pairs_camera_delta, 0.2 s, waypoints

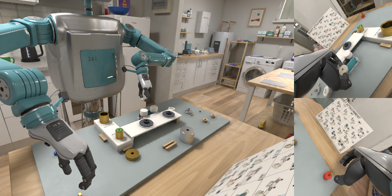R -160 174 363, -3 92 38, 87 22 -45, 43, tips 15 18 124, 24 76 126, 7 76 125. L -15 14 828, -5 92 39, -47 -37 80, 15, tips 18 -26 106, 17 -67 107, 6 -44 65. Base. Camera 436, 5 -92 -39

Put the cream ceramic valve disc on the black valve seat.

R: position x=+0 y=+0 z=+0 thumb thumb_x=+0 thumb_y=+0 thumb_z=+0 index index_x=+0 index_y=+0 index_z=+0 middle middle_x=+0 middle_y=+0 middle_z=+0 | L: position x=-41 y=+6 z=-32 rotation rx=+0.0 ry=+0.7 rz=+0.4 grip=-4 thumb thumb_x=+0 thumb_y=-2 thumb_z=-1 index index_x=+0 index_y=+4 index_z=-1 middle middle_x=+0 middle_y=+0 middle_z=+0 | base forward=+0 left=+0 turn_left=+0.0
